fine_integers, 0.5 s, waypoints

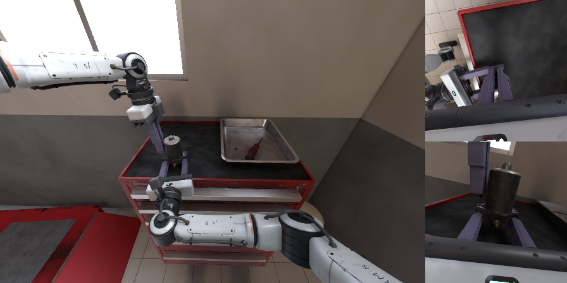R 577 152 32, 99 13 -1, 13 -99 5, 55. L 562 195 89, 0 -10 -100, 100 0 0, 8. Camera 159 2 389, 83 2 -56, 2 -100 0
57654,15206,3200,-21860,-1992,-21655,5494,56201,19522,8879,21730,21723,-1110,789

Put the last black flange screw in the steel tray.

57617,15178,3320,-21845,-1990,-21673,4471,56399,20258,16364,21759,21577,-1031,540
